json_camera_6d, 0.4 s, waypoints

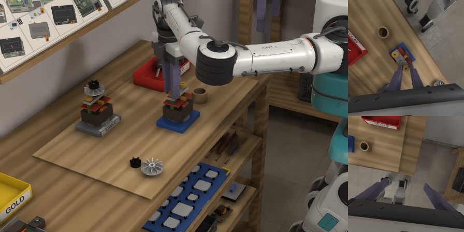R 303 -309 1863, 3 84 54, 46 -49 74, 128. L -6 -70 1650, 3 84 54, 52 45 -73, 26. Base. Camera 955, -3 -84 -54
{"right": {"position": [0.303, -0.309, 1.863], "rotation": [-0.885, -0.230, 0.404, 0.464, -0.487, 0.740], "gripper": 0.128}, "left": {"position": [-0.006, -0.070, 1.650], "rotation": [0.852, -0.303, 0.426, 0.523, 0.446, -0.726], "gripper": 0.026}, "base": [0.000, 0.000, 0.000]}

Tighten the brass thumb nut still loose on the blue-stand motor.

{"right": {"position": [0.302, -0.309, 1.863], "rotation": [-0.885, -0.230, 0.404, 0.464, -0.487, 0.740], "gripper": 0.128}, "left": {"position": [-0.005, -0.070, 1.650], "rotation": [0.127, -0.539, 0.833, 0.992, 0.047, -0.121], "gripper": 0.026}, "base": [0.000, 0.000, 0.000]}
